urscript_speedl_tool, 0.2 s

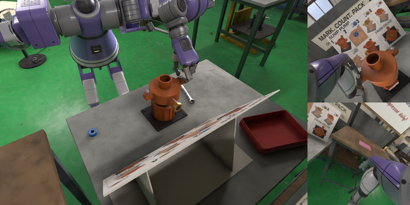R -568 333 357, 0 100 0, 36 0 -93, 96, tips 15 -12 123, 21 106 124, 4 106 125, -13 107 122. L 89 410 519, 1 100 1, -45 -1 89, 9, tips 17 -29 106, 18 -63 108, 6 -43 66, -10 -41 58. Base. Camera 550, -1 71 70, 100 2 0

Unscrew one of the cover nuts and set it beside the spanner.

speedl(in_tool([0.000, 0.000, 0.000, 0.00, 0.00, 0.00]), a=5) # right
rq_move(0) # right
set_thumb([0.000, 0.000, 0.000]) # right
set_index([0.000, 0.000, 0.000]) # right
set_middle([0.000, 0.000, 0.000]) # right
set_ring([0.000, 0.000, 0.000]) # right
speedl(in_tool([0.002, -0.008, -0.003, 0.01, -0.01, 1.97]), a=5) # left
rq_move(253) # left
set_thumb([0.000, -0.024, 0.000]) # left
set_index([0.004, 0.036, -0.001]) # left
set_middle([0.000, 0.000, 0.026]) # left
set_ring([0.000, 0.000, 0.025]) # left
set_base([0.000, 0.000, 0.00])
